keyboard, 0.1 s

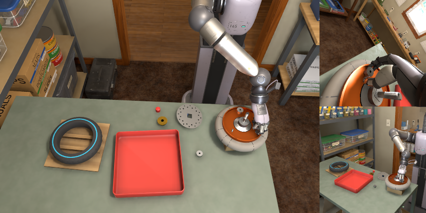R 374 865 523, 0 100 2, 13 2 -99, 27, tips 12 20 104, 20 60 105, 5 59 105, -9 35 52. Base. Camera 984, 0 81 58, 100 0 0

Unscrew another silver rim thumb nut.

> d1 f1 e12
